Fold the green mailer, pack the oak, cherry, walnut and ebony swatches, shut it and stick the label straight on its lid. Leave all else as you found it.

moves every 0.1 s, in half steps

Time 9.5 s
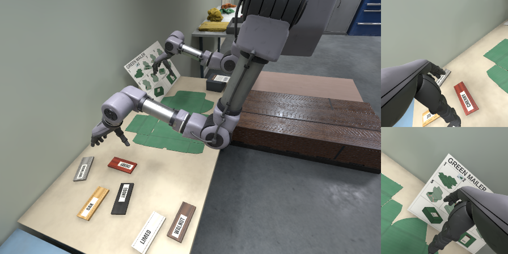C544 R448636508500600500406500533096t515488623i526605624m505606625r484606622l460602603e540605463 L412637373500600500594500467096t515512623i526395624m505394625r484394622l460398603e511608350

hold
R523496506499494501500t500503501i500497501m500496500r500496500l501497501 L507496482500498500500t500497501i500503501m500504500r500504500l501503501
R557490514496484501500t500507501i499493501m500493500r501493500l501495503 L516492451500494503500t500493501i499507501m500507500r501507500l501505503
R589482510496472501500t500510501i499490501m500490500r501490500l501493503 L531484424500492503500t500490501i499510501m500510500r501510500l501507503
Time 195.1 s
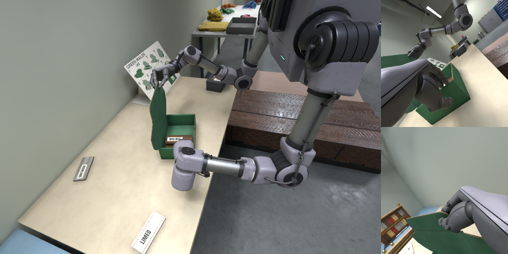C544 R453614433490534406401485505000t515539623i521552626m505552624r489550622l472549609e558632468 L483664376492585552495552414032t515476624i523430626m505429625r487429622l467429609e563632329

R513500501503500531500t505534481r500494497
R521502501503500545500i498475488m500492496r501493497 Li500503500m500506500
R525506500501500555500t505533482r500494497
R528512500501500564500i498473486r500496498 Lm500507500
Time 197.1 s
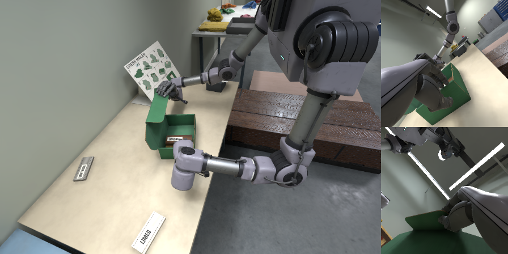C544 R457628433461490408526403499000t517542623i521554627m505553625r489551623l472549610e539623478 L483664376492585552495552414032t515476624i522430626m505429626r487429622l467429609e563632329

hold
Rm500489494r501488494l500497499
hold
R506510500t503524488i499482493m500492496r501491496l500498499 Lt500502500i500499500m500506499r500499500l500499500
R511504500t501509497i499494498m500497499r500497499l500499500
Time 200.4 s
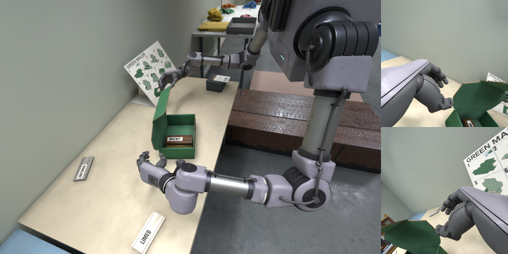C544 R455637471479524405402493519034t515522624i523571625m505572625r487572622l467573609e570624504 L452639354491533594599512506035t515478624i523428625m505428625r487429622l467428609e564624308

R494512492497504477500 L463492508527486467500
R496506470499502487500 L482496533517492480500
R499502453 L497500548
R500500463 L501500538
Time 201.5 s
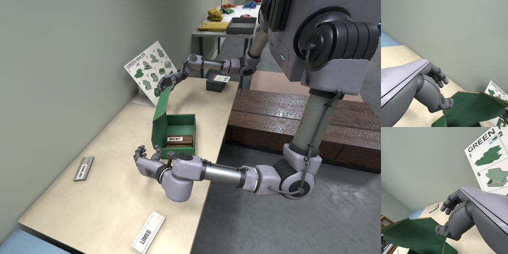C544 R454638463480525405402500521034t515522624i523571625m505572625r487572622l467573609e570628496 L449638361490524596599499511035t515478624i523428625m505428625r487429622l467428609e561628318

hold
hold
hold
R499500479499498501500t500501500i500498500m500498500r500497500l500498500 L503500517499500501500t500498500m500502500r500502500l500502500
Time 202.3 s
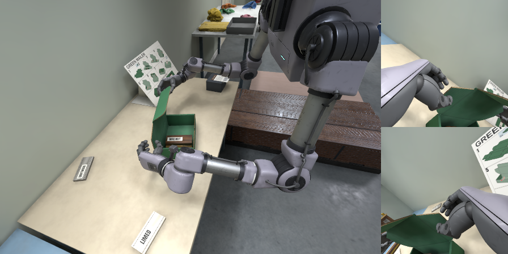C544 R454638455481524405402499520025t515526624i522566625m505566625r488565622l468567610e569631488 L450638369489524596599501511025t515472624i522432625m505434625r488434622l468433609e562631325

R497498480t500503500i500495500m500495500r501494500l501495500 L500500520t500496500i500504500m500505500r500505500l501505500
R500500492t500503500i500495500m500495500r501494500l501494500 L500500508t500496500i500504500m500505500r500505500l501505500
Rt500504500i500495500m500495500r500495500l501494500 Lt500495500i500504500m500505500r500505500l501505500
Rt500504500i500495500m500495500r501494500l501494500 Lt500495500i500504500m500505500r500505500l501506500
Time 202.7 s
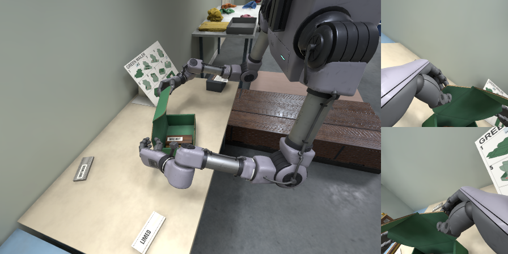C544 R454638452481524405402499520015t515530624i522560625m505560625r488558622l469560610e569632485 L450638372489524596599501511014t515467625i522437625m505440625r488440622l469440610e562632328

Rt500504500i499495500m500495500r501494500l501494500 Lt500495500i500504500m500505500r500506500l501506500
Rt500504500i499495500m500495500r501494500l501494500 Lt500495500i500504500m500505500r501506500l501506500
Rt500504500i499494500m500495500 Lt500495500i500504500m500506500r500506500
Rt500504500m500495500r500500499 Lt500500499i500504501r500501499
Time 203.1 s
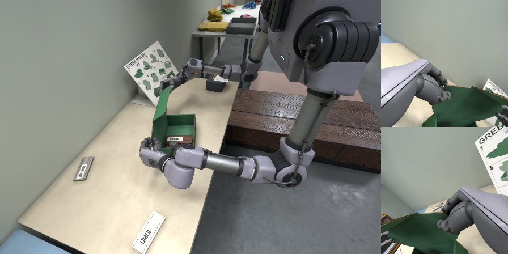C544 R454638452481524405402499520004t515535624i521554626m505554625r489552622l471553610e569632485 L450638371489524596599501511004t515463625i521442625m505446626r489446623l471447610e562632328

Rt500502500 Lt500500499i500504500m500501499
Rt501513496i499493497m500497498r500497499l501496500 Li499506500m500500499r500500499
R500500500500502500500t503526488i499486493m500494496r500496498 L501500501500498500500t501491498i500504499m500503499l501502500
R506502497500516500500t505536481i498481490m500491494r500495498 L504502501500484500500t503477491i499510495m500508497r500502499l501504500
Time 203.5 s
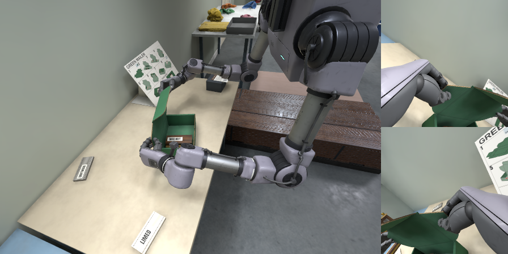C544 R454638452480524405402499520000t515537624i521550625m505551625r489552622l471551610e569632485 L450638372489524596599501511001t515463624i521447626m505447626r489446622l471448610e562632328

R511502497500532500500r500495498l500496498 L510502501500470500500t505465483i499516491m500512494r500505498
R521502496499538499500i498479490m500490495l500496498 L520502503500464500500t505464480i499519490m500513493r500506497
R523502494497538500500l500496499 L523502503500462500500t505466481
R524502490499536501500i498479489r500495498l500498499 L525502506500464500500m500514493
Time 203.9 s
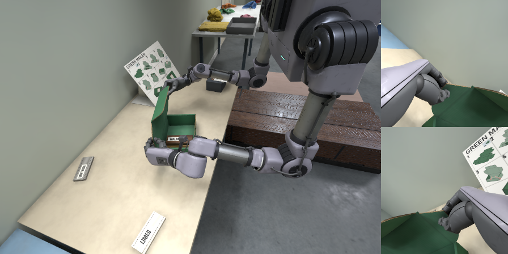C544 R456638452458524412410499543000t515539623i521550625m505551625r489552622l471549609e579635472 L452638372467524591594501534000t514459623i521447625m505447626r489446621l472451610e573635340

R527502487500532500500m500490494l500498499 L528502508501468501500
R528502483499522499500 L530502513503478500500t506467482
R525502480497514500500 L525502517501486499500
R520502480r500494497l499499500 L521502518
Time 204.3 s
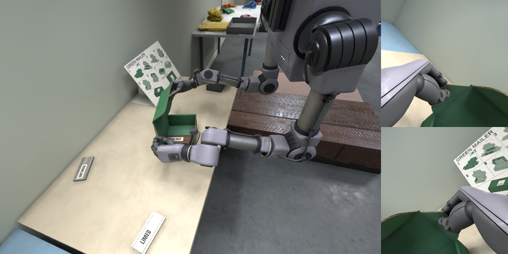C544 R461638450444524421418498558000t515539623i521550625m505551625r489551621l472549609e588635457 L457638373451524584587502550000t514459623i521447625m505447626r489446621l472451610e583635354

R516502482499502499500 L517502517
R508502486r500497499 L508502514
R501502490
Lr500502499
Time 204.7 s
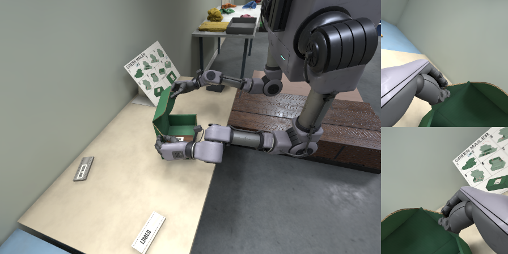C544 R463638448442524422419499559000t515538623i521551625m505550624r489549621l472549609e590635453 L459638375450524583586501551000t515459624i521447625m505448626r489448620l472451610e585635358

hold
R499500493t504526488i499483492m500493497r500498499l500499500 L500502506t504474487i499514493m500510494
R503498492500500497500t501509497i500494498m500498499r500499500 L504500507501504496500t501491497i500505498m500504498r500501500
R508496489499502496500t500499500i500501500m500501500r500501500l500501500 L508496506500506494500t500501500i500499500m500500501r500499500
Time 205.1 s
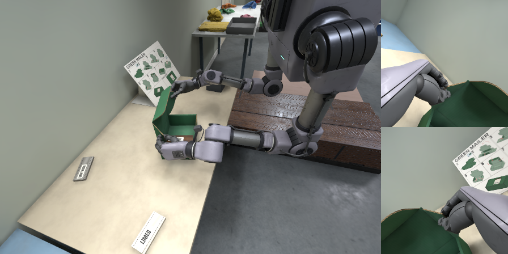C544 R464638448442525422420500560000t515537624i521551626m505551625r489549621l472548609e590635452 L460638375452525584587500550000t515461624i521447625m505448625r489448620l472451610e586635358

R511498486 L513496510m500499500l500499500
R513498482499498499500i500501500m500501500r500501500l500502500 L513498516t500500499i500499500m500499500r500498500l500498500
R511500480499494501500t500500499m500501500r500501500l500502500 L514500523m500499500r500498500
R511500477499492501500t500497500i500502500m500503500r500504500l499504500 L514500523503504500500t500501500i500498500m500497500r500497500l499496500
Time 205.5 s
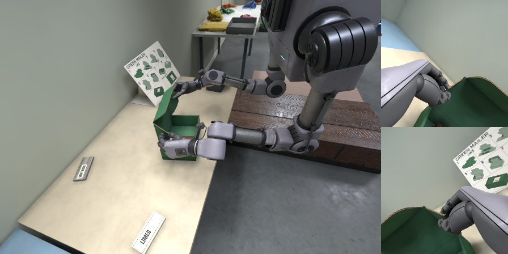C544 R466637445443524421419500559003t515536623i521555626m505553625r489551621l471550609e593634448 L463637378453525584587499549005t515464624i521444625m505445626r489446620l471450610e588634361

R508500475499490501500t500493500i501511500m500509500r499509500l498509500 L514500523503508500500t500505500i501493500m500491500r499493501l498492500
R507500473499488501500t500489501i501514499m500512500r499511500l498512501 L511498523501510501500t500509500i501489500m500488500r499490501l497487501
R506500475499488501500t500489501i501514498m500515500r499515501l497514500 L508498523500512500500t500512500i501485499m500486499r499487501l497487500
R506500477500488500500i501508499r499508500l498509500 L507500524500512500500i501486499m500492499r499494500l497487500
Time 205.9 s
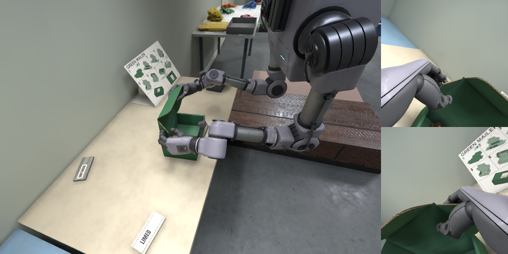C544 R468637440449523417415500553029t515525624i522569625m505568625r488566621l468565609e593634447 L466637382459524588590499543029t515474624i523430625m505431625r487433621l468436610e589634362

R503500480500488500500t500497500i500503500m500505501r499507500l498508500 L506500523500510500500i501490499m500497499r499492500
R499500482500490500500i500500501r500503500 L503500520500510500500i500500501
R496500484499492499500t500501500l499503500 L499500516500510500500i499505501m500502500r500495500
R494500486499494499500m500499500 L497502511500508500500i499506501r500500501
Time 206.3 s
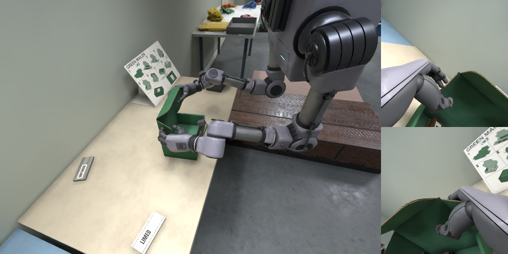C544 R468637437454523414412501547032t515523624i523570626m505571625r487570621l467573609e592634448 L466637386464525590593499537035t514477624i523427625m505428625r487427621l467429610e587634362

R496502490500496500500 Li500505500r500502500
L500502506i500504500m500502500
Rl500498500 Li500505500
hold
